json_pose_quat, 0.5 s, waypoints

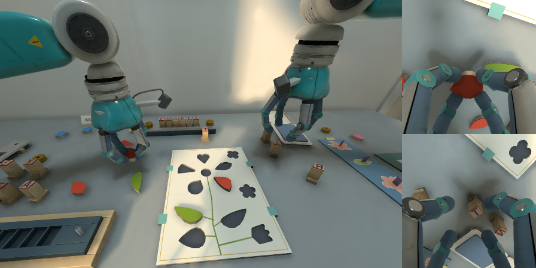R 399 -244 97, 1 0 -100, 97 -25 1, 46, tips 0 -29 123, 30 0 123, 0 29 123, -30 0 123. L 432 90 51, 0 0 -100, -57 -82 0, 25, tips 0 20 123, 21 0 123, 0 -19 123, -18 0 123. Base. Head -10 33. Camera 164 -16 260, 82 -15 -55, -18 -98 0
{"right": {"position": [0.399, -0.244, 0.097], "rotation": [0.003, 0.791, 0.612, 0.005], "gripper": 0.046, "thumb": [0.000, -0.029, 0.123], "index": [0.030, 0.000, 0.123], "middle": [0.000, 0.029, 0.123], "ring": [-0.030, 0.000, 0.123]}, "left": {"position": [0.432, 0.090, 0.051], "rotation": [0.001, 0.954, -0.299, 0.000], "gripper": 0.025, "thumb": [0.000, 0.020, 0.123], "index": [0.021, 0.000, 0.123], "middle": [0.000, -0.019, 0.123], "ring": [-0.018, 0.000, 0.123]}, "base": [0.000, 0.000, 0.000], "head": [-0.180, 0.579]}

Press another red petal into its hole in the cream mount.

{"right": {"position": [0.403, -0.253, 0.100], "rotation": [0.004, 0.791, 0.612, 0.004], "thumb": [0.000, -0.030, 0.123], "middle": [0.000, 0.030, 0.123]}, "left": {"position": [0.378, 0.001, 0.048], "rotation": [0.003, 0.794, -0.608, -0.001], "gripper": 0.011, "thumb": [0.000, 0.008, 0.118], "index": [0.004, 0.000, 0.116], "middle": [0.002, -0.002, 0.115], "ring": [-0.004, 0.000, 0.116]}}
